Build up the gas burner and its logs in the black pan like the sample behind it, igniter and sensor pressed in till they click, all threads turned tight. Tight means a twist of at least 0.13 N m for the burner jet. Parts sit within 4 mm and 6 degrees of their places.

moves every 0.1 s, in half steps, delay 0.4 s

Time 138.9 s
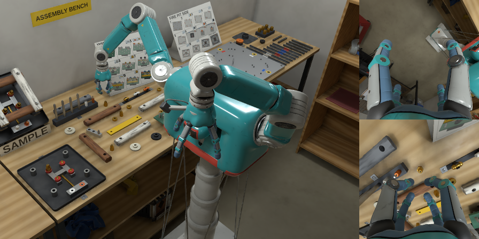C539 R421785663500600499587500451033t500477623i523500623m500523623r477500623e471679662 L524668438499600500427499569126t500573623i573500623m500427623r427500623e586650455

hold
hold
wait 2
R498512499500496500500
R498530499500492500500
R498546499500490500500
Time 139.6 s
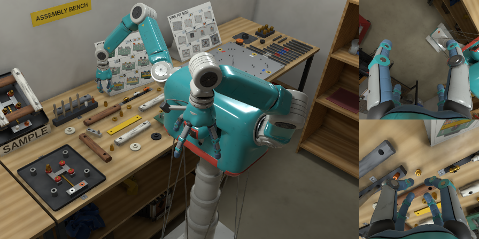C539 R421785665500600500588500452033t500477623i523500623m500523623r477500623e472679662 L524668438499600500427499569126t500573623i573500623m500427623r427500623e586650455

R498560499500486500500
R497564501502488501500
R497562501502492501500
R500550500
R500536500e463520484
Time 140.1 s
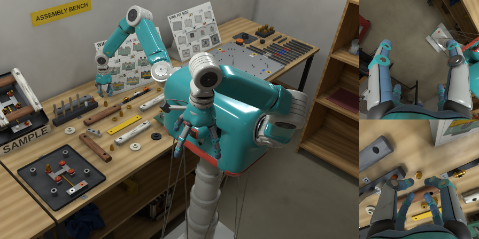C539 R421793665500600500591500458033t500477623i523500623m500523623r477500623e467682662 L524668438499600500427499569126t500573623i573500623m500427623r427500623e586650455

R500524500e472514485
R502518501e479512489
hold
R501500503
hold
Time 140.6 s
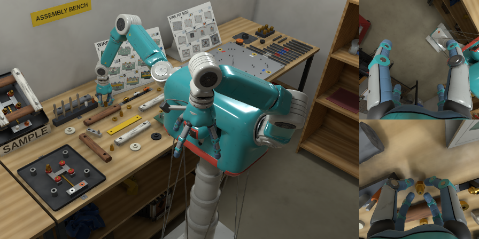C539 R420807664500600501593500462033t500477623i523500623m500523623r477500623e455689658 L524668438499600500427499569126t500573623i573500623m500427623r427500623e586650455

hold
R500500500t500505500i496500500m500496500r504500500
Rt500512500i488500500m500489500r512500500
Rt500512500i488500500m500489500r512500500
Rt500506500i494500500m500492500r506500500
Rt500502499m500498499r504500499
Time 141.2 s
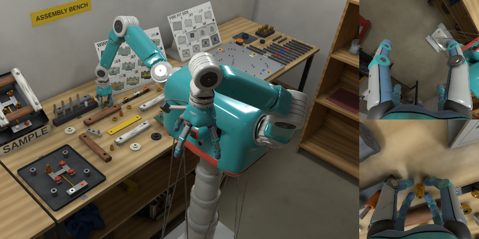C539 R420809665500600500593501462033t500477623i523500623m500523623r477500623e453691657 L524668438499600500427499569126t500573623i573500623m500427623r427500623e586650455

Rt500506496i492500496m500493496r507500496
Rt500510494i486500492m500487493r512500493
Rt500512493i483500490m500483491r515500491
R500496500t500511494i484500491m500484492r514500492
R500480500i484500492r514500493
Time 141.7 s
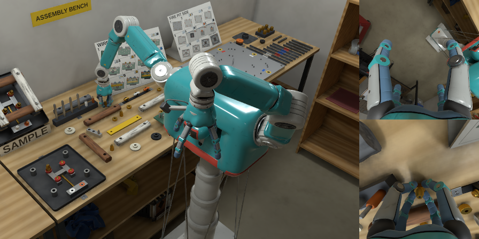C539 R420809664500600500593501462017t500486624i516500624m500516624r485500624e453691657 L524668438499600500427499569126t500573623i573500623m500427623r427500623e586650455

R503458499
R503434499
R500420491500494500500
R493426462498470499500
R487440429498444499500
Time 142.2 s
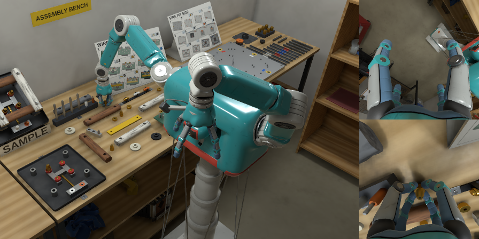C539 R420806664500600501593500463015t500487623i515500623m500515623r486500623e454690657 L524668438499600500427500569126t500573623i573500623m500427623r427500623e586650455

R483458405501428498500e509490500
R480474395501420498500e492506499
R478486390498416499500
R480492391498416499500
R478496390498416499500
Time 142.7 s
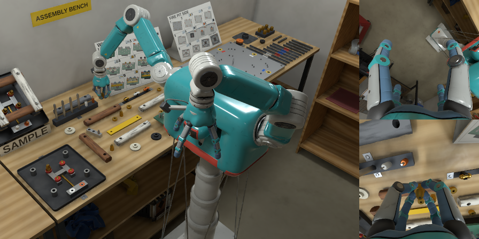C539 R418788654500600500600500491015t500487623i515500623m500515623r486500623e465680659 L524668438499600500427500569126t500573623i573500623m500427623r427500623e586650455

R480498391498418499500
R480498391500416500500
R480498391500416500500
R480498391498418499500
R480498391498416499500
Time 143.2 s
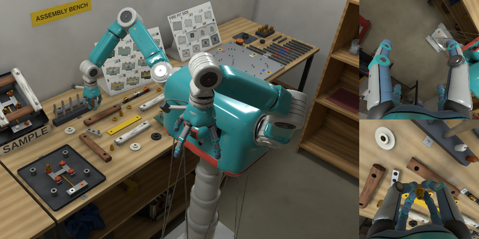C539 R412786623500600500575500566015t500487623i515500623m500515623r486500623e457684657 L524668438499600500427499569126t500573623i573500623m500427623r427500623e586650455

R480498391500416500500
R480500391500416500500
R479498393498416499500e445536430
R479498393498416499500
R480496391499416502500
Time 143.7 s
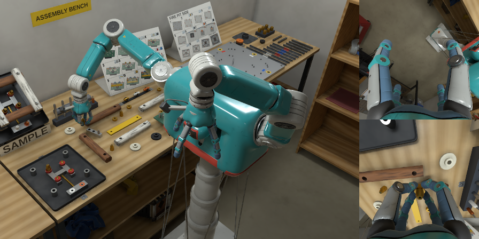C539 R407786593500600500504500600015t500487623i515500623m500515623r486500623e441695647 L524668438499600500427499569126t500573623i573500623m500427623r427500623e586650455

R482500392499416502500
R479500393500416500500
R481500393500416500500
R481502393500416500500
R480506395500418500500
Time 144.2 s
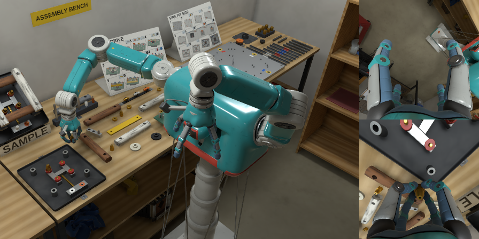C539 R401786562500600500430500572015t500487623i515500623m500515623r486500623e427706628 L524668438499600500427499569126t500573623i573500623m500427623r427500623e586650455

R484512408500428500500
R487516425497440501500
R493520451497458501500m501484492
R497520472499476502500
R498512490500488500500
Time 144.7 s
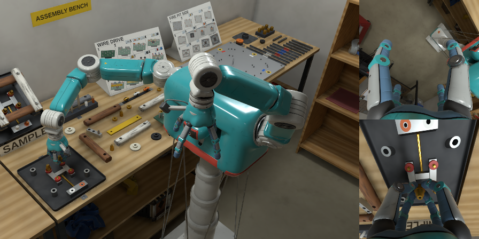C539 R395788532500600500400500501015t500487623i515500623m500515623r486500623e420715601 L524668438499600500427499569126t500573623i573500623m500427623r427500623e586650455

R501502498500496500500
Rm501484492
R501496503m501484492
R501498503m501484492
R503508503m501484492
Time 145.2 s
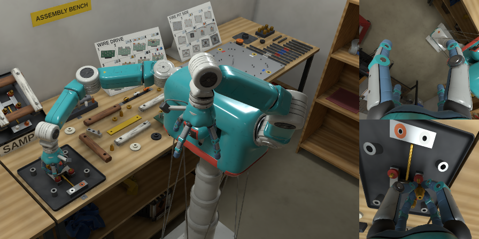C539 R393793522500600500404500473015t500487623i515500623m500515623r486500623e421721587 L524668438499600500427499569126t500573623i573500623m500427623r427500623e586650455

R507520505m501484492
R505520504m501484492
R503516503t500510495m501484492
R501514503m501484491
R502512501m502484491
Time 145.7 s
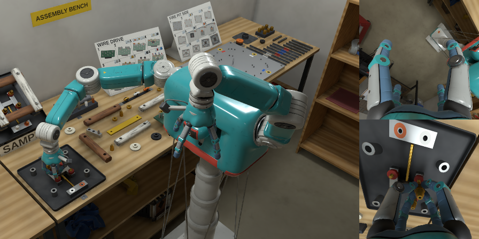C539 R394794522500600500404500473015t500487623i515500623m500515623r486500623e421722587 L524668438499600500427499569126t500573623i573500623m500427623r427500623e586650455

R501506503m502484492r513500493
Rm502484492
Rm502484492
Rm502484492
R501500503500508500500t500513493i481500489m502481489r516500491
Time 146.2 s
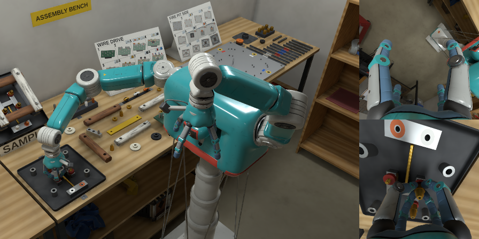C539 R394799522500600500404500473015t500487623i515500623m500515623r486500623e422724587 L524668438499600500427499569126t500573623i573500623m500427623r427500623e586650455

R501500503500546500500t500519488i472500481m502472481r525500483
R501500503500586500500t500522486i469500478m501469478r528500480
R501500503500604500500m501470478e500496500
R501500503500608500500m502470478
R501500503500610500500m502470478
R501500503500608500500m502470478
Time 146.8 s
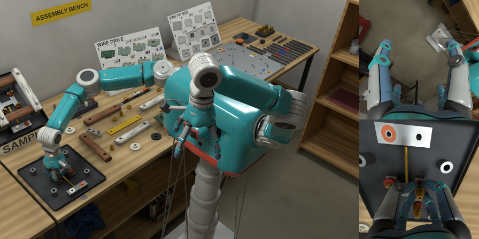C539 R394799522500600499400500497014t500488623i514500623m500515623r487500622e422725587 L524668438499600500427499569126t500573623i573500623m500427623r427500623e586650455

R501500503500608500500m502470478
R501500503500610500500m502470479
R501500503502608501500m502470479
R501500503500608500500m502470479
R499500502500610500500m502470478
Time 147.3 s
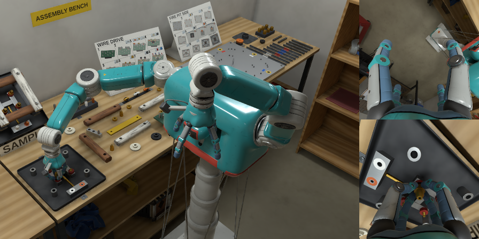C539 R394799522500600499446501584013t500488623i514500623m500515622r487500622e421724586 L524668438499600500427499569126t500573623i573500623m500427623r427500623e585651455

R499500502500610500500m502470478
R501500503500608500500m502470478e500494496
R501500503500608500500m502470478
R499500502500608500500m502470479
R501500503500608500500m502470478
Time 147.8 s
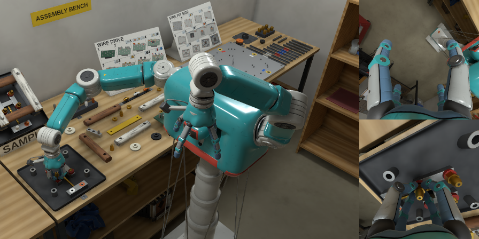C539 R394799522500600499545501589013t500488623i514500623m500515622r487500622e422724586 L524668438499600500427499569126t500573623i573500623m500427623r427500623e585651455

R501500503500608500500m502470478
R501500503500610500500m502470478r528500481
R501500503500610500500t501521486m502470478
R501500503500610500500t501521486m502470478
R501500503500608500500t501521486m502470478
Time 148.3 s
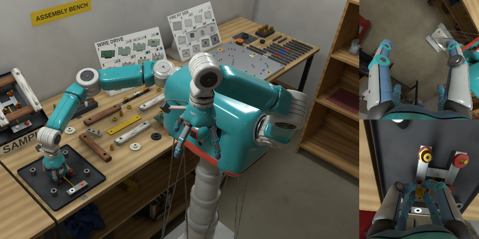C539 R394799522500600500600500508013t500488623i514500623m500515622r487500622e422723586 L524668438499600500427499569126t500573623i573500623m500427623r427500623e586650455

R501500503500608500500t501521486m502470478
R501500503500610500500t501521486m502470478
R501500503500602500500t501521486m502470478
R501500503500562500500t501521486m502470478
R499500502499522502500t501521486m502470478
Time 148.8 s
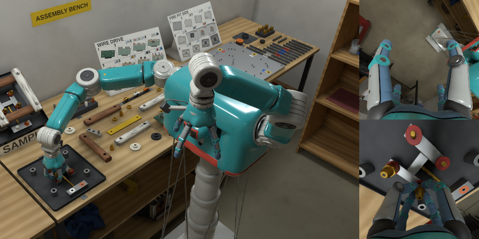C539 R394800522500600500558500419013t500488623i514500623m500515622r487500622e422723586 L524668438499600500427499569126t500573623i573500623m500427623r427500623e586650455

Rt501521486m502470478
Rt501521486m502470478r527500481
Rt501517490i476500485m502476485r522500487
Rt500506497i491500496m501491496r508500496
Rt500499500i501500500m500501500r499500500
